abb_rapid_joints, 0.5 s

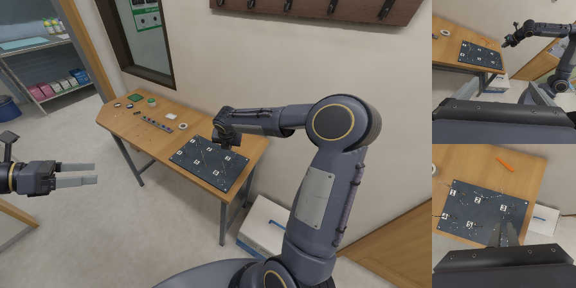R joints -2 29 12 96 -53 52 68, 551 -207 1022, 35 -18 -92, -45 -89 0, 13. L joints 26 5 0 100 43 85 96, 404 230 1181, 20 -87 -45, -80 -41 44, 110. Torso joints 540. Camera 51 -21 1557, 69 -19 -70, -26 -97 0
T_ROB_R: MoveAbsJ [-1.7,29.4,12.3,95.9,-52.6,51.9,67.6], vmax, fine, tool0;
T_ROB_R: g_MoveTo 13.0;
T_ROB_L: MoveAbsJ [25.7,5.0,0.0,100.0,43.4,85.3,96.2], vmax, fine, tool0;
T_ROB_L: g_MoveTo 110.0;
Set_torso [539.9];

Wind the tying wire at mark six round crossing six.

T_ROB_R: MoveAbsJ [-3.8,30.5,10.9,101.7,-45.0,53.0,83.2], vmax, fine, tool0;
T_ROB_L: MoveAbsJ [25.7,5.0,0.0,100.0,43.4,85.2,96.2], vmax, fine, tool0;
